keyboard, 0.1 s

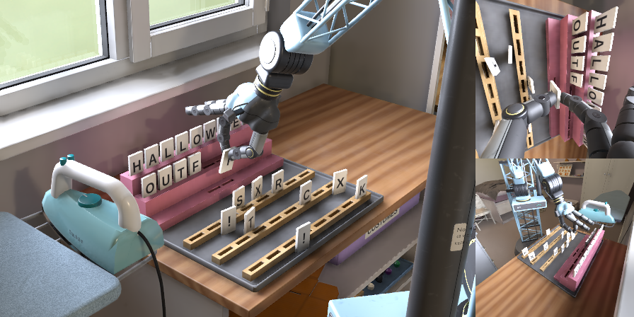R 0 667 1403, -37 89 26, -64 -45 63, 1, tips 0 -8 175, 30 127 155, 0 16 179, -30 127 155. Camera 823, 1 44 90, 100 -2 0

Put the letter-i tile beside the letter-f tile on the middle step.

> a8 f2 w19 x1
